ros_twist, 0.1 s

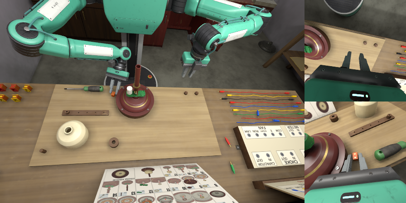R 490 -118 35, 73 -24 -64, -31 -95 0, 22. L 493 247 193, 1 0 -100, 0 100 0, 26. Base. Camera 927 -46 694, -48 18 -86, 10 98 15

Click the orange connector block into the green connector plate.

right_twist: {linear: {x: 0.000, y: 0.000, z: 0.000}, angular: {x: 0.00, y: 0.00, z: 0.00}}
right_gripper: {position: 0.000}
left_twist: {linear: {x: 0.000, y: 0.000, z: 0.000}, angular: {x: 0.00, y: 0.00, z: 0.00}}
left_gripper: {position: 0.026}
cmd_vel: {linear: {x: 0.000, y: 0.000}, angular: {z: 0.00}}
